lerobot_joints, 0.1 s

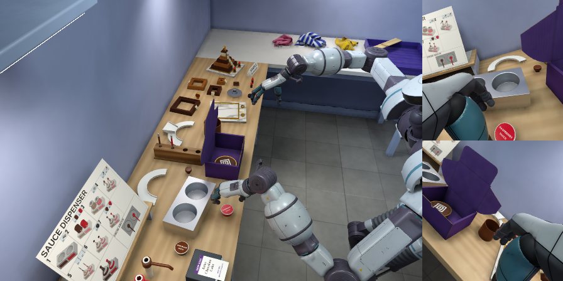R joints 70 86 -42 114 76 -52 17, 668 -467 221, 10 2 -99, 97 23 10, 119, tips 21 -14 152, 30 129 153, 6 129 155. L joints 61 28 -25 109 28 -89 47, 780 149 119, 4 -25 -97, -99 -16 0, 79, tips 22 -9 153, 30 -107 154, 6 -108 154. Torso joints 450. Base. Camera 684 1038 1234, 15 -74 -66, -98 -19 -1
{"right_j1.pos": 70.0, "right_j2.pos": 85.7, "right_j3.pos": -42.0, "right_j4.pos": 114.0, "right_j5.pos": 76.1, "right_j6.pos": -51.6, "right_j7.pos": 17.4, "right_grip.pos": 100, "right_thumb_x.pos": 21.3, "right_thumb_y.pos": -13.5, "right_thumb_z.pos": 151.9, "right_index_x.pos": 30.1, "right_index_y.pos": 129.1, "right_index_z.pos": 153.4, "right_middle_x.pos": 6.1, "right_middle_y.pos": 129.3, "right_middle_z.pos": 155.0, "left_j1.pos": 61.0, "left_j2.pos": 27.8, "left_j3.pos": -25.4, "left_j4.pos": 109.0, "left_j5.pos": 28.1, "left_j6.pos": -88.7, "left_j7.pos": 47.0, "left_grip.pos": 66, "left_thumb_x.pos": 21.5, "left_thumb_y.pos": -8.5, "left_thumb_z.pos": 153.3, "left_index_x.pos": 29.7, "left_index_y.pos": -107.2, "left_index_z.pos": 154.5, "left_middle_x.pos": 6.0, "left_middle_y.pos": -108.5, "left_middle_z.pos": 154.5, "t1.pos": 449.8, "forward.pos": 0.0, "left.pos": 0.0, "turn_left.pos": 0.0}

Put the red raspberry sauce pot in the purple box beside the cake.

{"right_j1.pos": 70.0, "right_j2.pos": 85.7, "right_j3.pos": -42.0, "right_j4.pos": 114.1, "right_j5.pos": 76.1, "right_j6.pos": -51.6, "right_j7.pos": 17.4, "right_grip.pos": 100, "right_thumb_x.pos": 21.3, "right_thumb_y.pos": -13.6, "right_thumb_z.pos": 152.2, "right_index_x.pos": 30.4, "right_index_y.pos": 130.1, "right_index_z.pos": 153.4, "right_middle_x.pos": 6.1, "right_middle_y.pos": 129.4, "right_middle_z.pos": 154.9, "left_j1.pos": 59.1, "left_j2.pos": 26.6, "left_j3.pos": -26.8, "left_j4.pos": 106.4, "left_j5.pos": 25.6, "left_j6.pos": -84.8, "left_j7.pos": 46.8, "left_grip.pos": 61, "left_thumb_x.pos": 21.6, "left_thumb_y.pos": -14.1, "left_thumb_z.pos": 153.3, "left_index_x.pos": 29.8, "left_index_y.pos": -103.1, "left_index_z.pos": 154.5, "left_middle_x.pos": 6.0, "left_middle_y.pos": -105.6, "left_middle_z.pos": 154.5, "t1.pos": 449.8, "forward.pos": 0.0, "left.pos": 0.0, "turn_left.pos": 0.0}
